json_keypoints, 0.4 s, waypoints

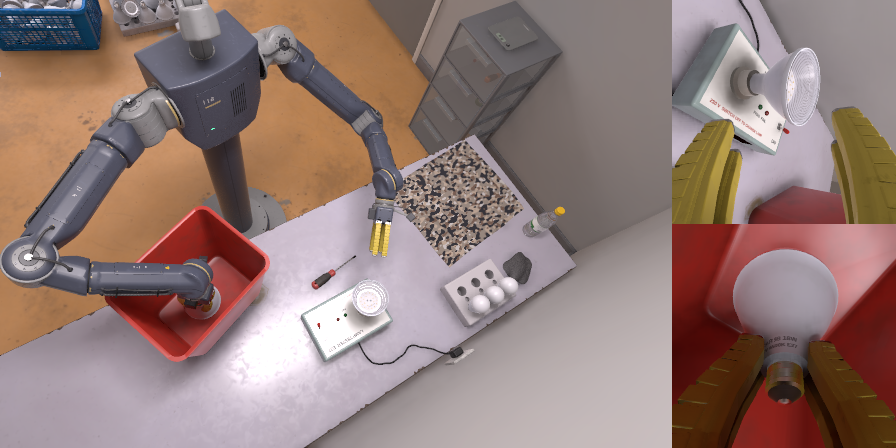R 453 -420 177, -3 -13 -99, 81 57 -10, 30. L 720 106 250, 59 -65 -47, 26 -40 88, 76. Camera 823 -402 1473, -20 35 -91, 68 72 13
{"right": {"points": [456.4, -404.8, 296.3, 432.2, -434.5, 179.8, 473.3, -405.6, 174.9]}, "left": {"points": [648.7, 183.9, 307.0, 732.5, 86.6, 292.4, 707.1, 124.6, 208.2]}}

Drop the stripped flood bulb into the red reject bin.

{"right": {"points": [454.5, -410.0, 235.3, 434.4, -436.9, 118.2, 468.2, -413.1, 114.3]}, "left": {"points": [648.9, 184.0, 307.1, 732.4, 86.7, 292.1, 707.1, 124.6, 208.4]}}
